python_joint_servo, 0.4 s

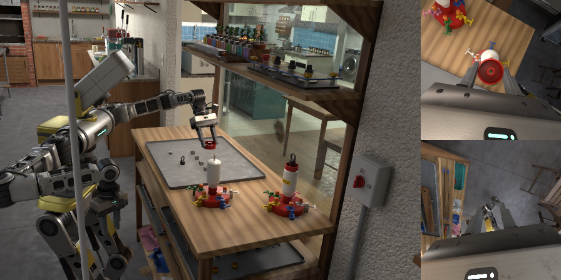R joints 100 93 -96 130 -88 94 -113, 297 -362 101, 0 0 -100, -50 -87 0, 37. L joints 102 39 -80 91 -84 75 7, 543 108 252, 36 -38 -85, -73 -69 0, 52. Torso joints 418. Base. Camera 736 -1314 796, -12 93 -35, 99 15 5
right.servo_j([1.753, 1.615, -1.677, 2.267, -1.529, 1.634, -1.965])
right.gripper.move(0.037)
left.servo_j([1.773, 0.689, -1.405, 1.581, -1.468, 1.308, 0.115])
left.gripper.move(0.052)
torso.move(0.418)
base.move(0.000, 0.000, 0.000)

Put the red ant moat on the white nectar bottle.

right.servo_j([1.753, 1.616, -1.677, 2.268, -1.528, 1.634, -1.965])
left.servo_j([1.768, 0.609, -1.412, 1.488, -1.481, 1.299, 0.100])
left.gripper.move(0.042)
